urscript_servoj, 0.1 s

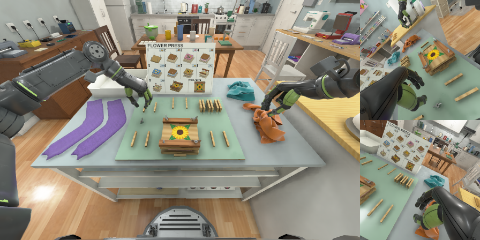R joints 124 84 -101 121 92 -71 43, 418 -311 982, 0 26 -97, 100 1 0, 16, tips 15 31 124, 24 62 126, 6 62 125, -10 40 66, -22 39 59. L joints 95 44 -83 81 121 -78 -53, 511 167 932, 0 0 -100, -2 100 0, 22, tips 15 -28 124, 24 -65 125, 6 -65 126, -10 -40 66, -22 -39 60. Torso joints 289. Base. Head 0 46. Camera 102 0 1259, 70 0 -72, 0 -100 0
servoj([2.1666, 1.4723, -1.7607, 2.1079, 1.6120, -1.2329, 0.7536]) # right
rq_move(213) # right
set_thumb([0.015, 0.031, 0.124]) # right
set_index([0.024, 0.062, 0.126]) # right
set_middle([0.006, 0.062, 0.125]) # right
set_ring([-0.010, 0.040, 0.066]) # right
set_little([-0.022, 0.039, 0.059]) # right
servoj([1.6598, 0.7754, -1.4484, 1.4056, 2.1135, -1.3572, -0.9190]) # left
rq_move(197) # left
set_thumb([0.015, -0.028, 0.124]) # left
set_index([0.024, -0.065, 0.125]) # left
set_middle([0.006, -0.065, 0.126]) # left
set_ring([-0.010, -0.040, 0.066]) # left
set_little([-0.022, -0.039, 0.060]) # left
set_torso([0.289])
set_base([0.000, 0.000, 0.0000])
set_head([-0.0012, 0.8006])

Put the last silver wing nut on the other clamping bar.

servoj([2.1645, 1.4737, -1.7624, 2.1095, 1.6100, -1.2304, 0.7538]) # right
set_thumb([0.016, 0.032, 0.124]) # right
set_index([0.024, 0.063, 0.125]) # right
set_middle([0.006, 0.063, 0.126]) # right
set_ring([-0.010, 0.040, 0.067]) # right
set_little([-0.021, 0.039, 0.059]) # right
servoj([1.6160, 0.7972, -1.4512, 1.3231, 2.1288, -1.4023, -1.0654]) # left
set_thumb([0.014, -0.029, 0.124]) # left
set_ring([-0.010, -0.040, 0.065]) # left
set_little([-0.021, -0.039, 0.060]) # left
set_base([0.000, 0.000, -0.0002])
